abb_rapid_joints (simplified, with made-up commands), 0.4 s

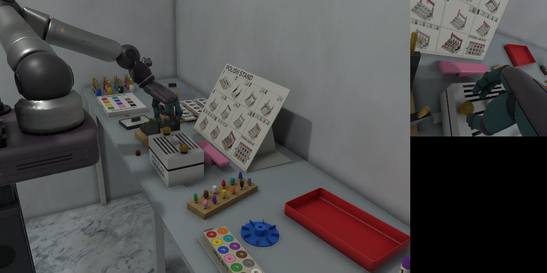R joints -98 72 -73 114 52 38 47, 430 202 153, 1 0 -100, 75 -66 0, 33, tips 15 23 124, 24 71 125, 6 71 125, -10 41 66, -22 39 59. Torso joints 749. Base. Camera -23 -860 599, 45 80 -40, 87 -49 1
MoveAbsJ [-97.6,72.2,-73.3,114.3,51.7,37.7,46.8], v10, fine, tool0;
g_MoveTo 33.4;
Set_thumb [14.7,22.7,124.4];
Set_index [23.8,71.2,125.4];
Set_middle [6.2,71.0,125.2];
Set_ring [-9.9,40.5,65.8];
Set_little [-21.5,39.0,59.4];
Set_torso [748.8];
Set_base [0.0,0.0,0.0];

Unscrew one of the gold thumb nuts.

MoveAbsJ [-96.2,74.6,-69.2,113.5,53.8,35.3,48.4], v80, fine, tool0;
g_MoveTo 33.8;
Set_thumb [14.8,22.5,124.4];
Set_index [23.8,71.5,125.5];
Set_middle [6.2,71.2,125.2];
Set_ring [-9.9,40.7,65.7];
Set_little [-21.3,39.1,59.5];
Set_base [-0.2,0.0,0.0];
